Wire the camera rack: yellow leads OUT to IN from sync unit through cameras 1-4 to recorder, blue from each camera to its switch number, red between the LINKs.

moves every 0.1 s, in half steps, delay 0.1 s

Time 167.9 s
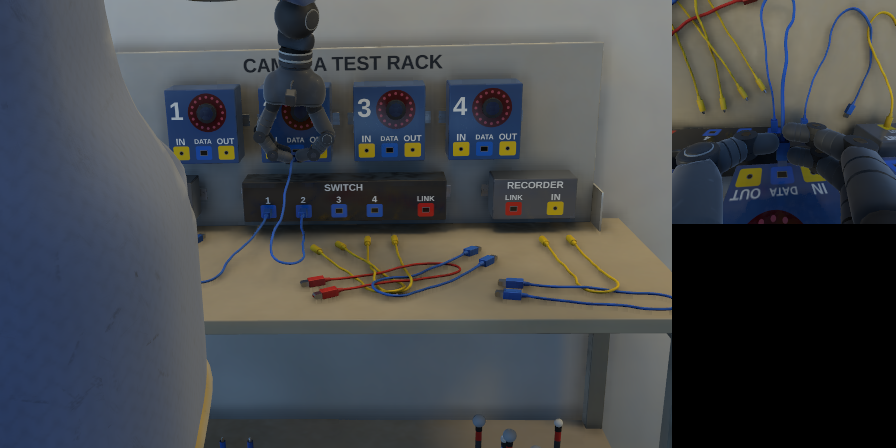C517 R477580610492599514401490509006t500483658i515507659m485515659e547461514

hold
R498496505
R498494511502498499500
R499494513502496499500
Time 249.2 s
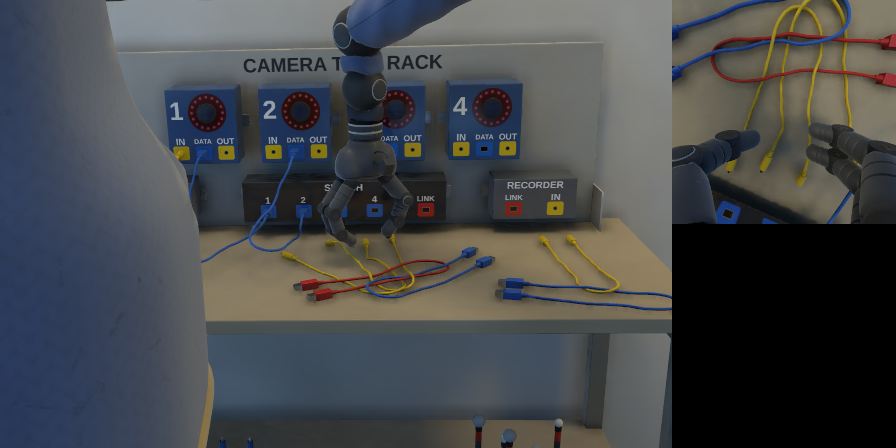C517 R510609588500600500408500460056t500460665i515538666m485538666e565478504

R445488552509512512500i500490497m500490497e476508520
R445500556511512513500i500494499m500494499
R450510554511512511500t500501500i500495500m500495500
R462516541509508507500t500502500
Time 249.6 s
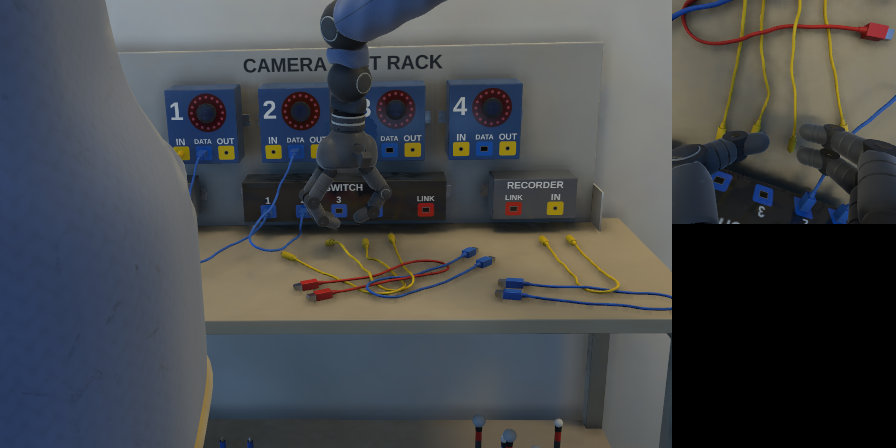C517 R500607598493600506406496467032t500472658i515526660m485525660e560478508

R473508530t500504500i500500499m500501500
R485502512t500505499i500499499m500499499
R494498502t500499500i500499500m500499500
Rt500501499i500497499m500496499
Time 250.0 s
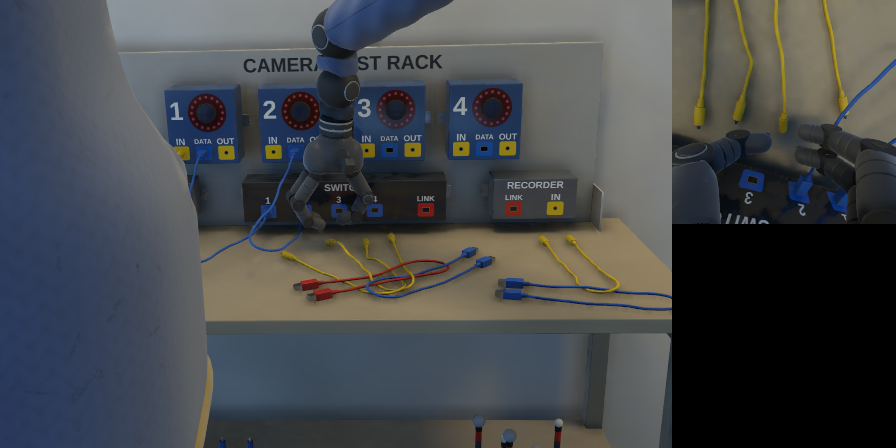C517 R494610605491599509405494470026t500475658i515523660m485524660e555482511

Rt500501501i500499501m500499501
R499498496501500502500t500503500i500499500m500499500
R499502496t500501500
R500504494499500503500i500501500m500501500
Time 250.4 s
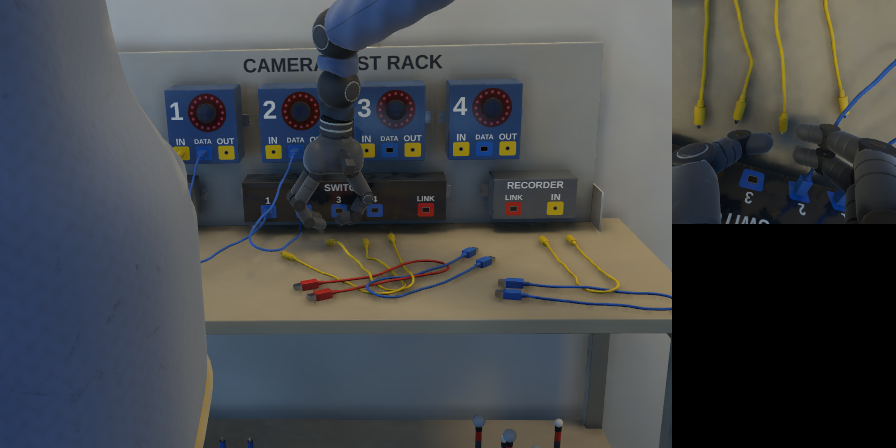C517 R494610605490599510405493470023t500476658i515522660m485522660e556482510

R500506494498502505500
R500506494
R500506494500500504500t500500501
R499504492500500504500
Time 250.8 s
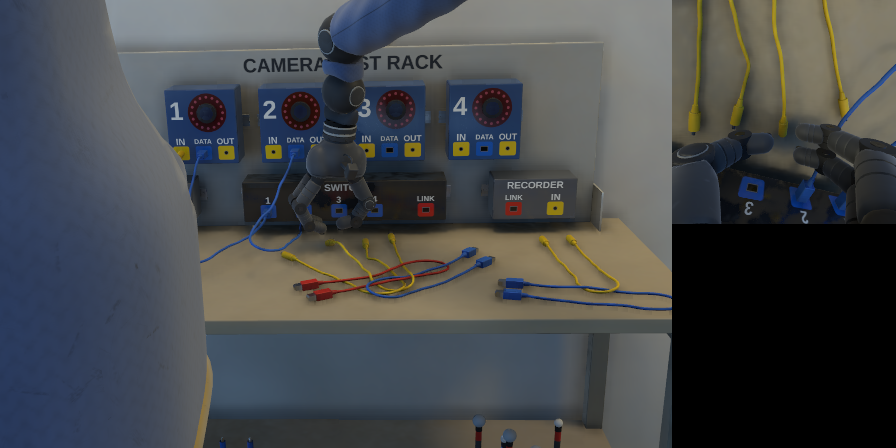C517 R494612604488599509405491471024t500476658i515522660m485522660e557484510

R501506491498500505500
R499506492498500505500
R500508494500502504500
R500508494500502504500
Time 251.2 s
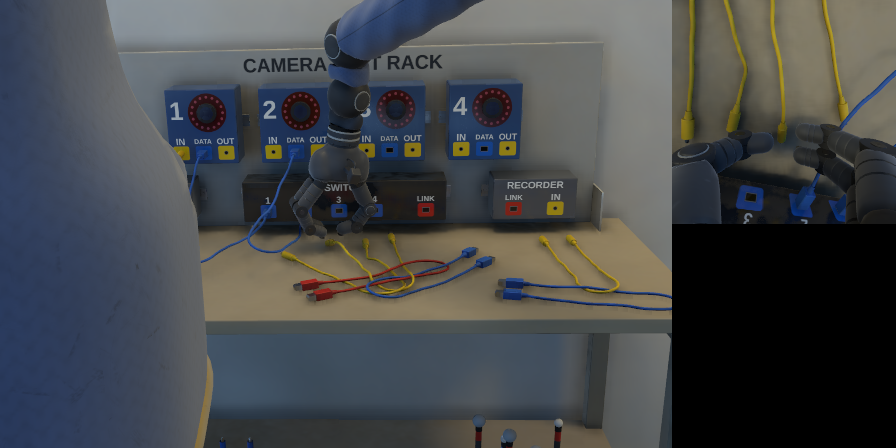C517 R494614603484598507405487471024t500476659i515522660m485522660e559486509

R501506491500500504500
R502504493500500504500
R500506494
R497506497
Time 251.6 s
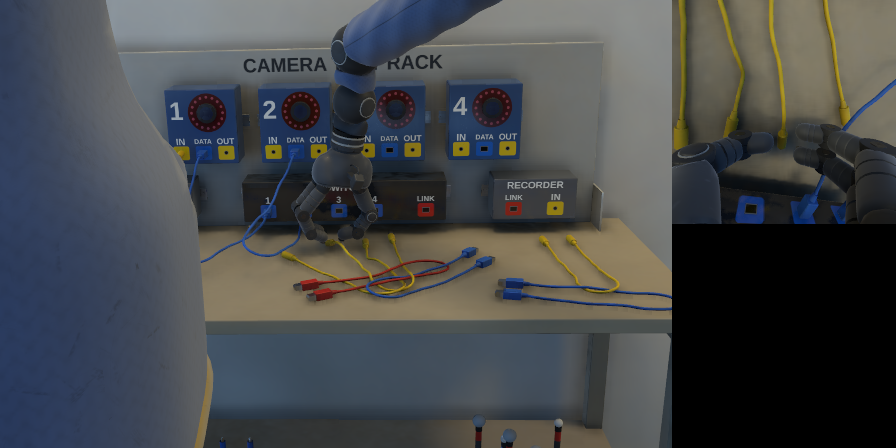C517 R495616602481598507405483472024t500476659i515522660m485522660e561487507

R497506499
R497506499
R499508498
R499506498
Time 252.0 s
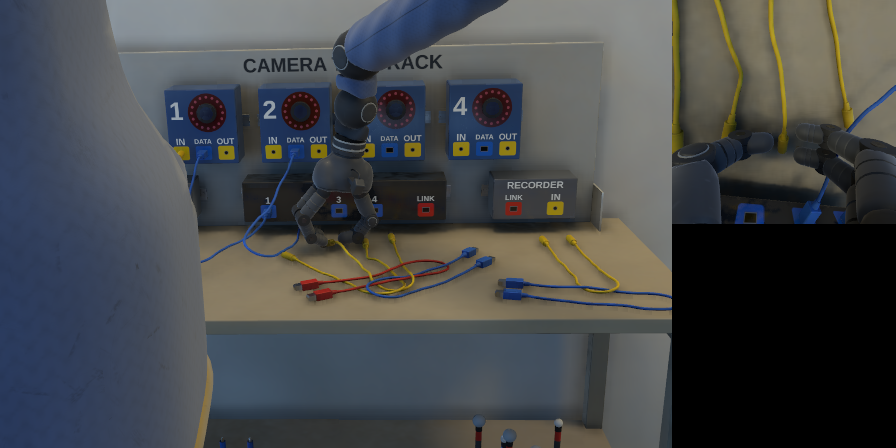C517 R495618602480598507405483472024t500476659i515522660m485522660e560489507

R499506498
R497506499
R497506497
R499496496
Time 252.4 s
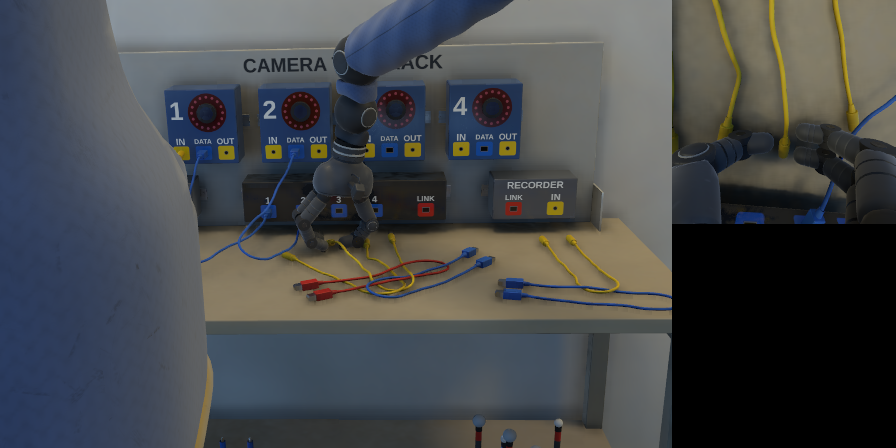C517 R495620602480598507405483472023t500477658i515522660m485522660e560490507

hold
hold
R497496499
hold
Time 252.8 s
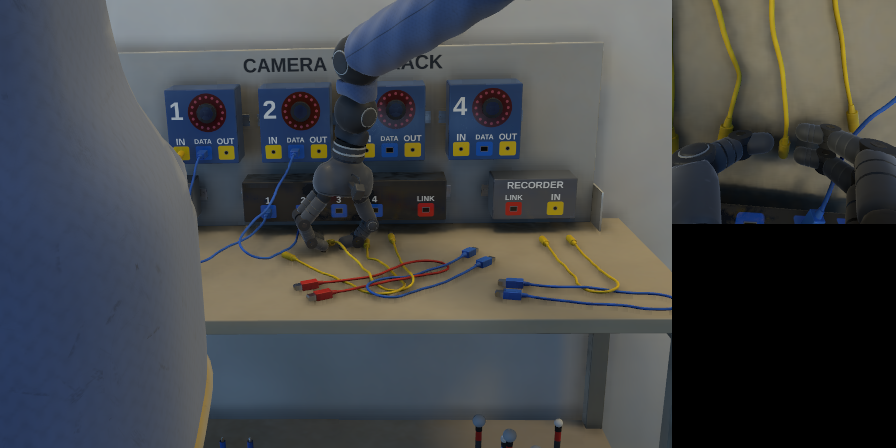C517 R495620602481598507405483472023t500477658i515522660m485522660e560490507

Rt500499500
hold
R499496496t500505500i500495500m500495500
R499494496t500505500
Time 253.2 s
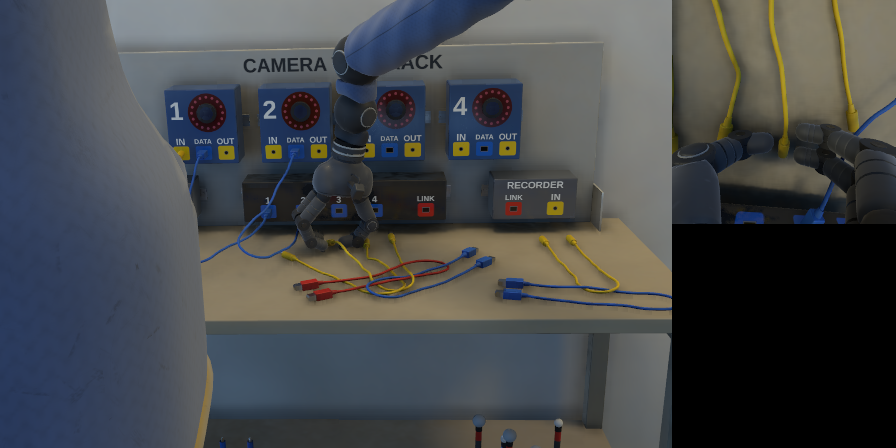C517 R495620602480598507405483472024t500476658i515522660m485522660e560490507

R500492496i500495500m500495500
Rt500503500i500495500m500495500
Rt500503500i500495500m500495500
R497496497t500503500i500495500m500495500
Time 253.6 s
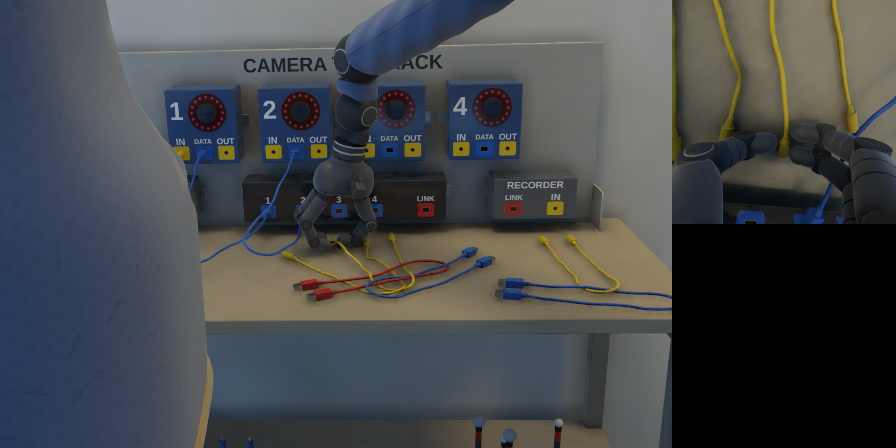C517 R495620601480598507405483472013t500481659i515517660m485517660e561490507

Rt500504500i500495500m500495500
Rt500499500i500495500m500500499
Ri500495500m500501500
Rt500502499i500499499m500498499
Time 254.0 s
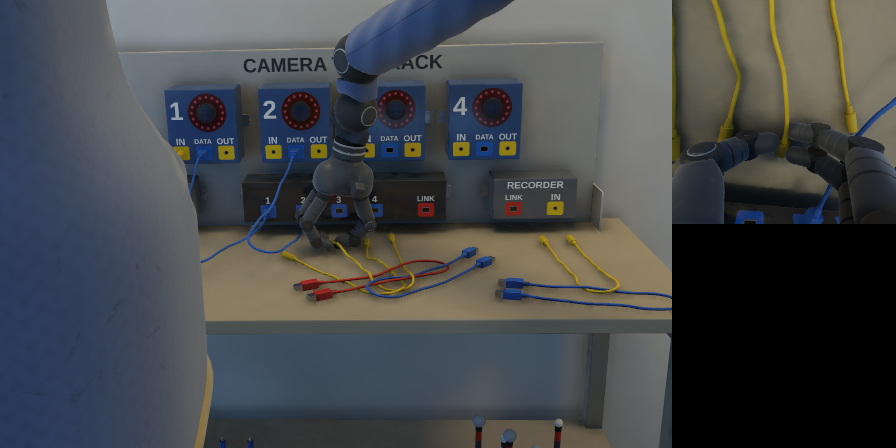C517 R495620601480598507405483472007t500483659i515512660m485513661e561490507

Rt500510495i500495496m500492497
Rt500517490i500490493m500486493
Rt500519488i500486492m500484491
Ri500486492m500484491
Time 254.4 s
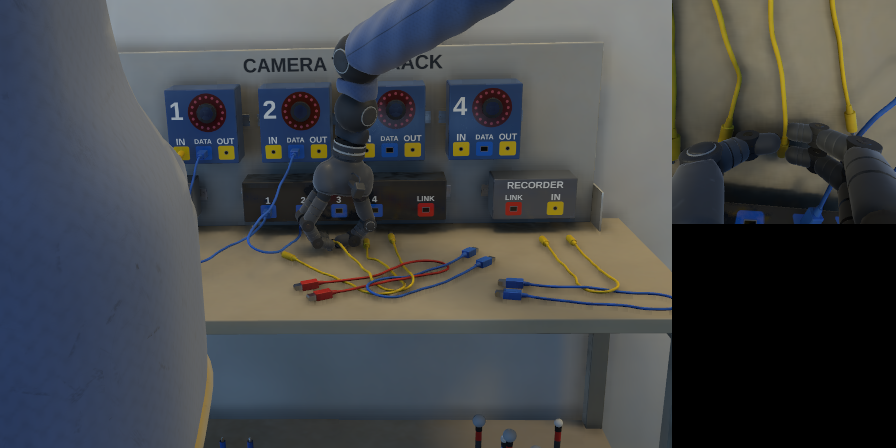C517 R495620601480598507405483472004t500485658i515510659m485512660e561490507

hold
R499490498
R502466495
R506440483500494500500
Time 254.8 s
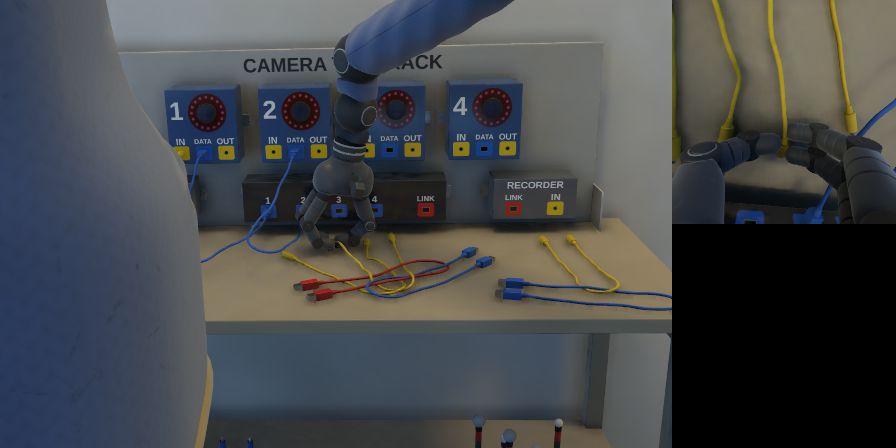C517 R495619601480598507405483472003t500486658i515510659m485512660e561489507

R507420457500478500500
R505420429501462497500
R497436405502448495500
R491460388500440496500e536458466
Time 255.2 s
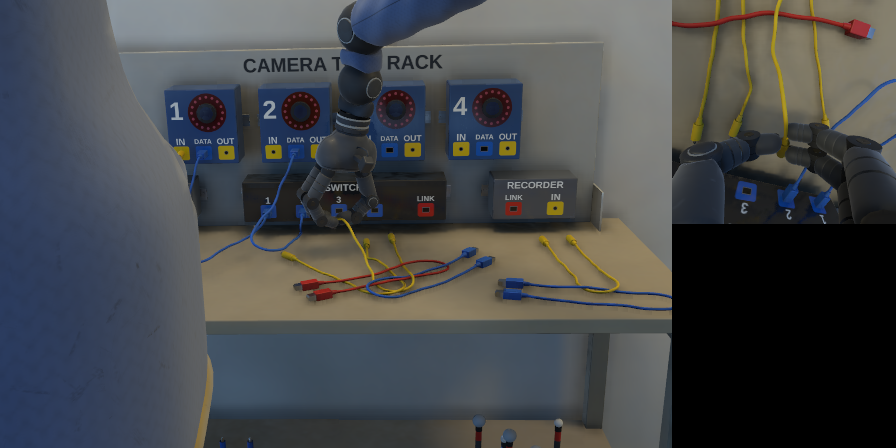C517 R496605593480598506411484458003t500486658i515510659m485512660e568481501

R481476381500434496500e530464471
R468484379502428495500e520474479
R454492383502426495500e506480493
R442508390502426495500e497490503
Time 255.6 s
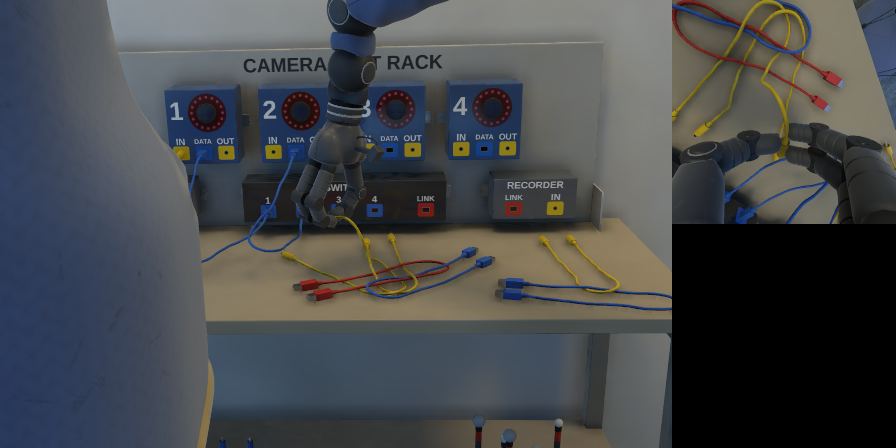C517 R493598569483598500439489421003t500486658i515510659m485512660e576473494

R426514404503426497500e476496522
R410522419504430499500e459500538
R396526437504434500500
R395538451504440499500
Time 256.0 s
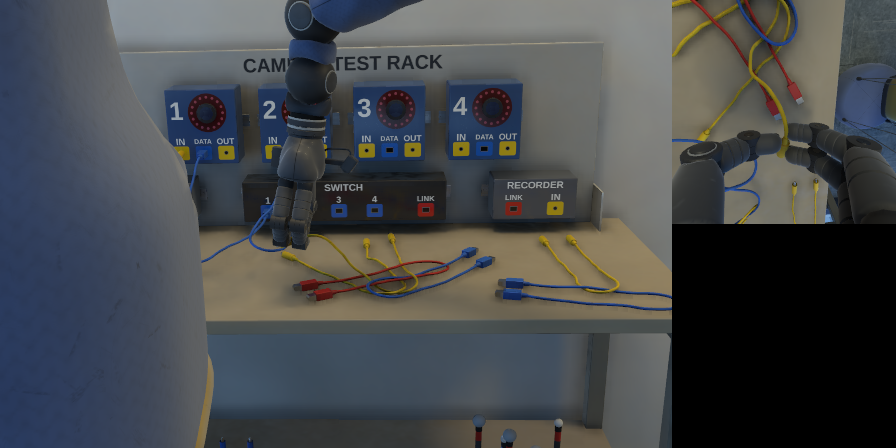C517 R478601549487599496488494401003t500486658i515510659m485512660e572470498

R407546465502452499500
R428556475503464501500
R463556487e466536524
R490544495501496502500e487526510
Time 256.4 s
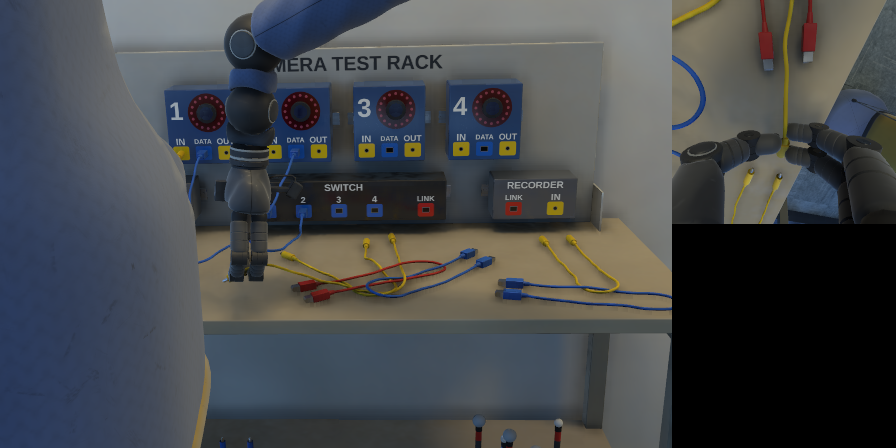C517 R459612541489599493524496403003t500486658i515510659m485512660e557475509

R500520500
hold
hold
R499498498
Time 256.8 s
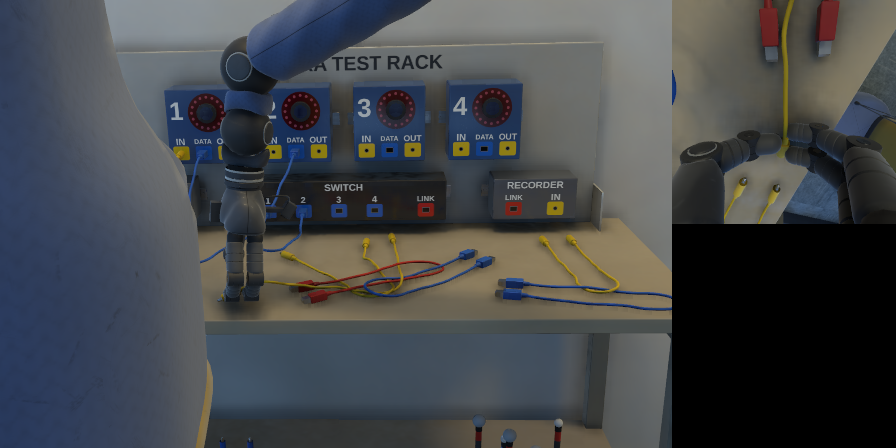C517 R458618540489599493526497404003t500486658i515510659m485512660e555478511

hold
hold
hold
R499498498
hold
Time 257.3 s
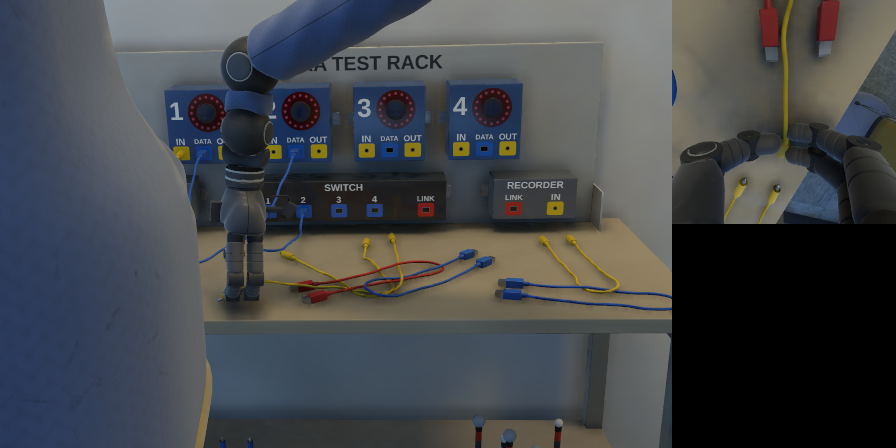C517 R458618540489599493526497404003t500486658i515510659m485512660e555479511

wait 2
R499500498
R499504498
R499506498
R497506499
R497506499
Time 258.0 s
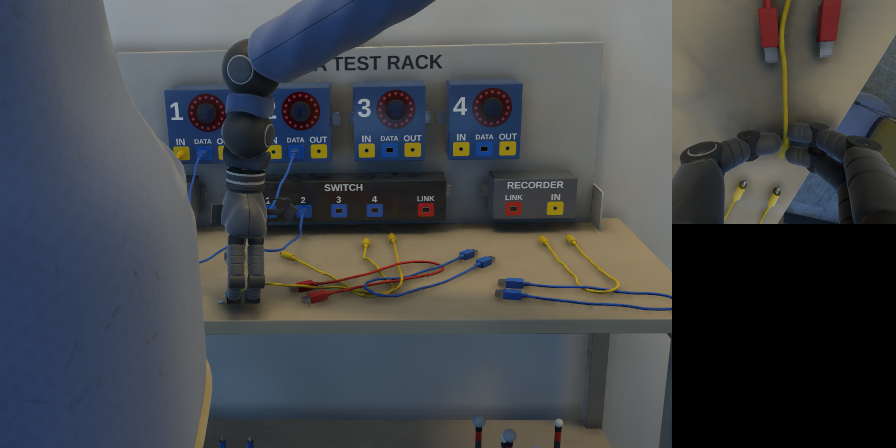C517 R458619540489599493526497404003t500486658i515510659m485512660e555479511

R499496498
hold
hold
R497498497
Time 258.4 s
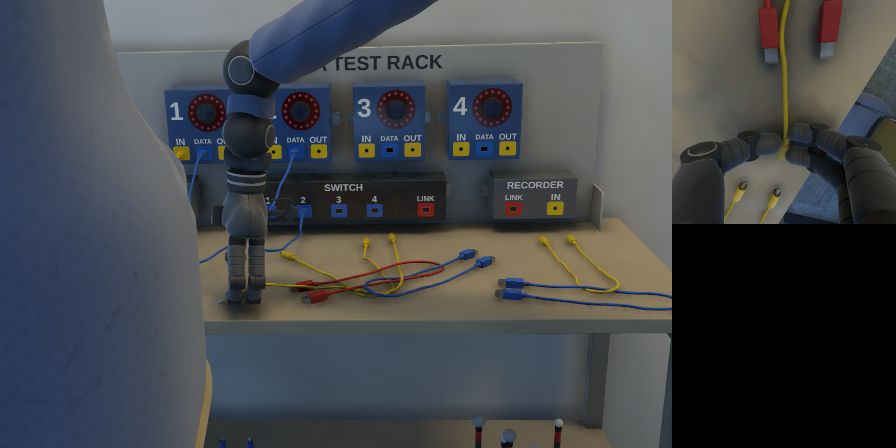C517 R458619540489599493526497404003t500486657i515510659m485512660e555480511

hold
hold
Ri500485492
Rt500513492i500489494m500487493
Rt500502498i500500498m500498497
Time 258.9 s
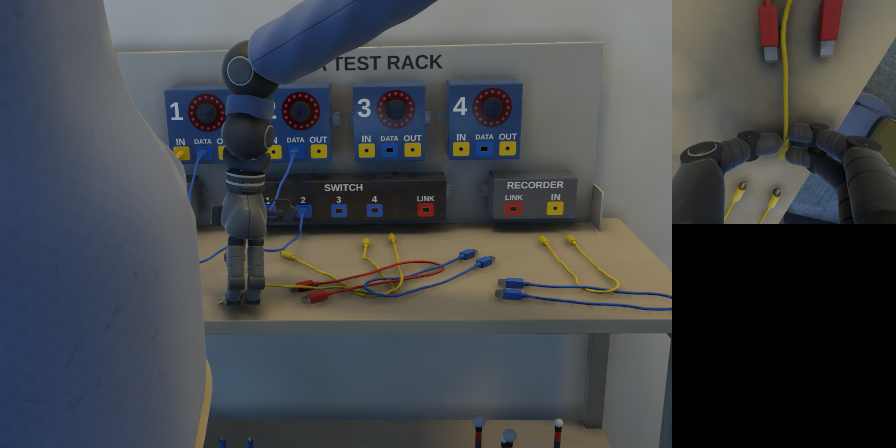C517 R458620540489599493526497404003t500486657i515510660m485512660e555480511

Rt500492501i500510500m500508500
Rt500489501i500512500m500511499
Rt500489502i500513501m500512501
Rt500494501i500506501m500506501
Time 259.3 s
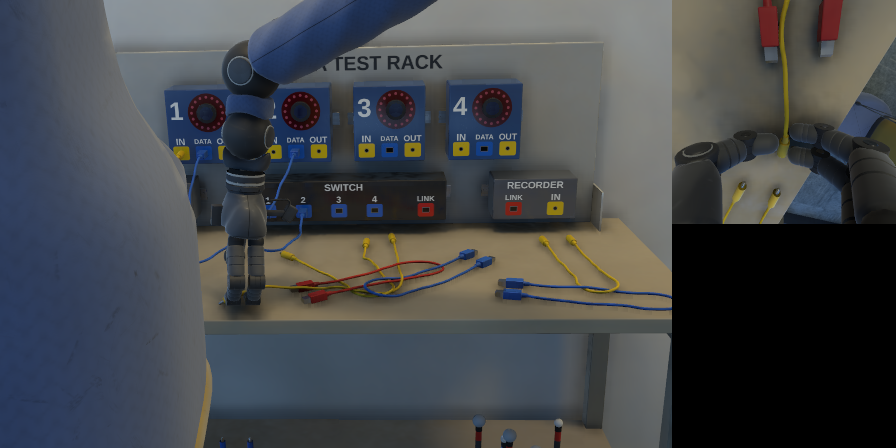C517 R458620540489599493526497404016t500480658i515518659m485518660e555480511

Rt500499500
hold
Rm500499500
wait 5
R497496497
hold
hold
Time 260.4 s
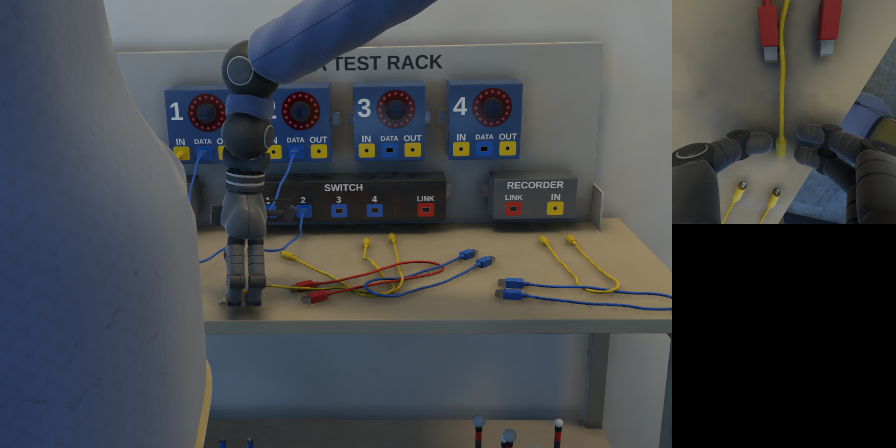C517 R458619540489599493526497404026t500475658i515524660m485523660e555480511

R499478498
R503454501
R518436508497498499500
R537430518495496498500
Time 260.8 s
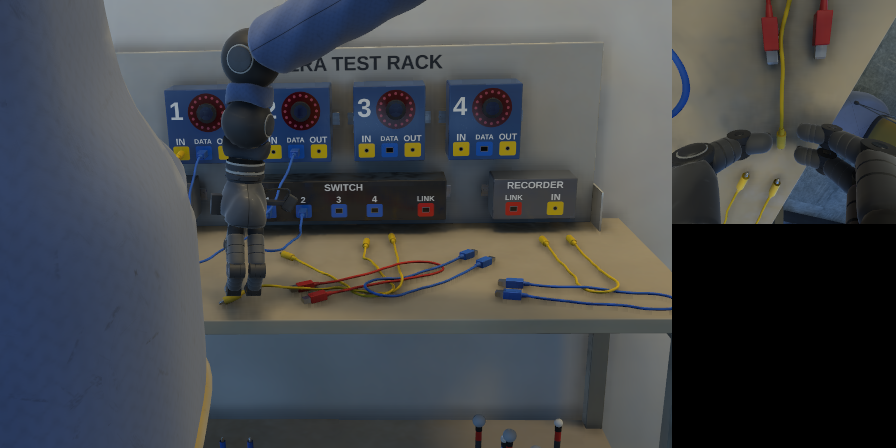C517 R459614541489599493526497404026t500475658i515524660m485523660e556477510

R558450529492496497500e523464482
R574476540492496497500e521478483
R579490542e522488480
R574492540497498497500
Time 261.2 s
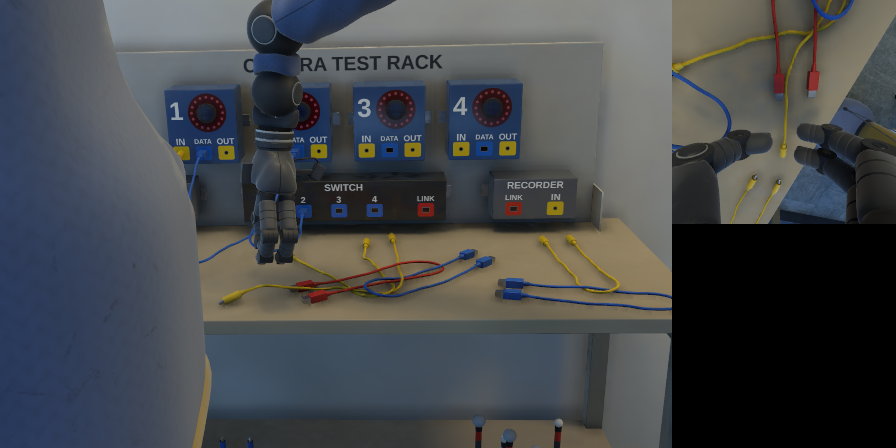C517 R472605548490599488529492405026t500475658i515524660m485523660e561470506

R559490531497498497500
R538492520
R518496508
hold
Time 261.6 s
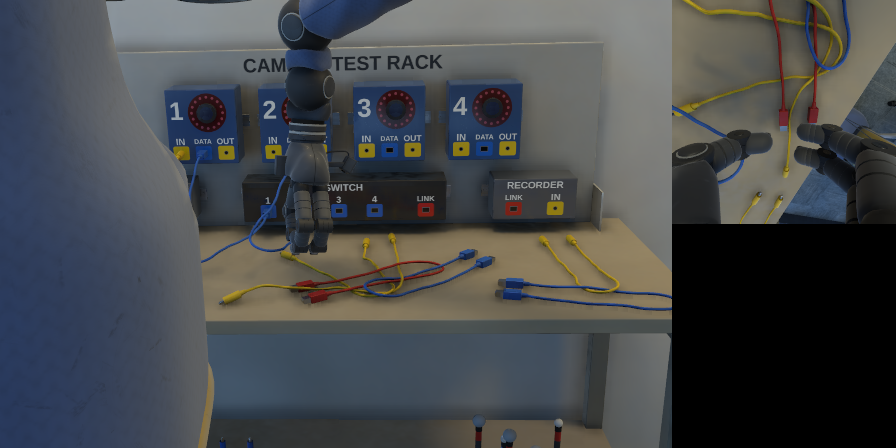C517 R484604554491599486530490405026t500475658i515524660m485523660e565468503

hold
hold
R504506500
R515514505502498499500
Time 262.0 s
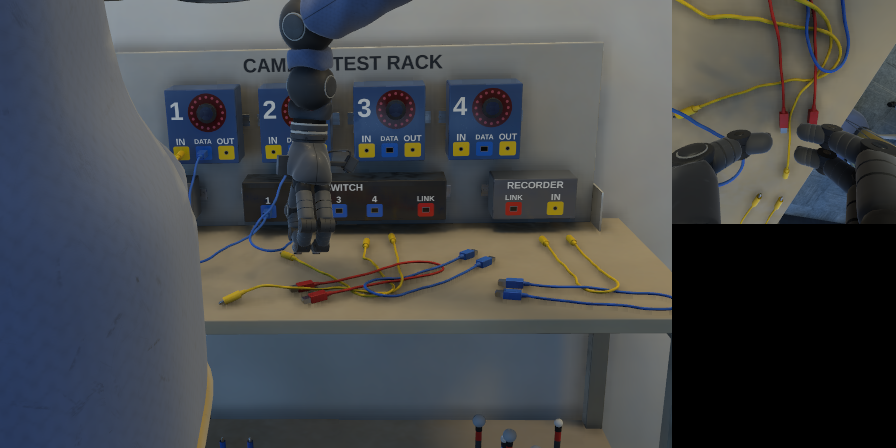C517 R484604554492599486530490405026t500475658i515524660m485523660e565468503

R525526509503496501500
R530532512503494501500
R533534513504494500500
R528530512504494500500
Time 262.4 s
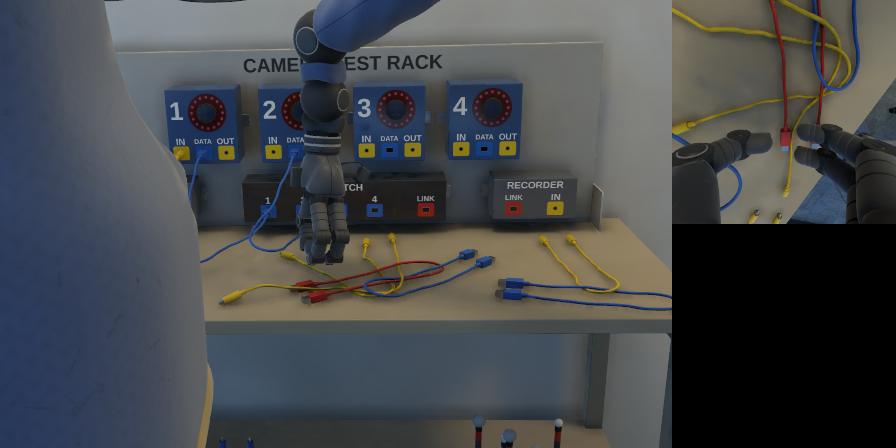C517 R490611557492599487533491406026t500475658i515524660m485523660e567471502

R523524510503496501500
R515514505503496501500e502504499
R507506502e500504500
R500500500502500499500e497502503
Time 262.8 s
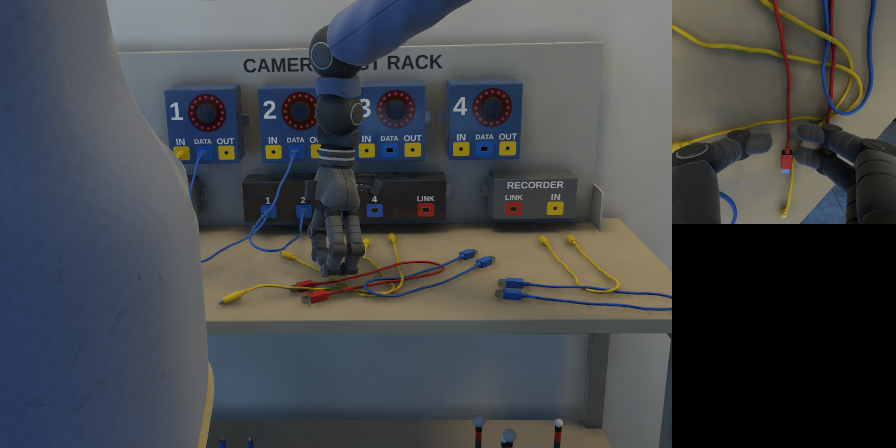C517 R494616559491599489537493407026t500475658i515524660m485523660e568474501

R499498498e500506500
hold
hold
hold
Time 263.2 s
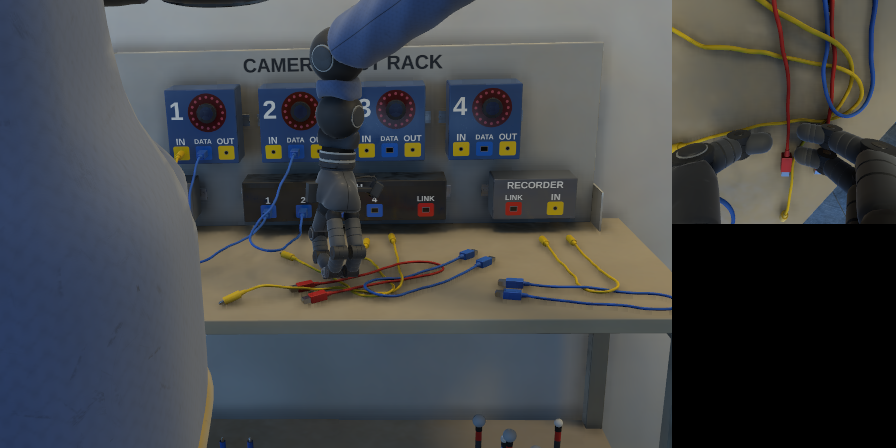C517 R495616559491599489536493407026t500475658i515524660m485523660e568474501

hold
R497500497
R497502497
R497506499
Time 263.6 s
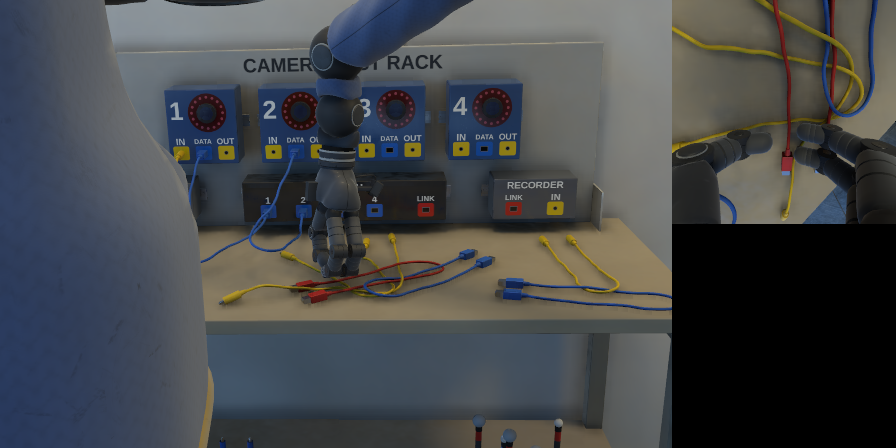C517 R494616559491599489536493407026t500475658i515524660m485523660e568474501

R499506498
R499506498
R499506498
R497508499
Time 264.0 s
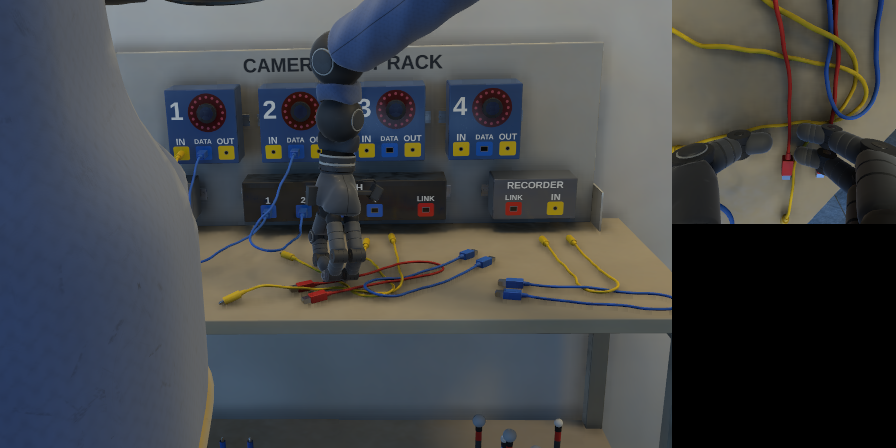C517 R495618559491599489536493407026t500475658i515524660m485523660e568475501

R497508499
R497506497
R499506496
R499496498
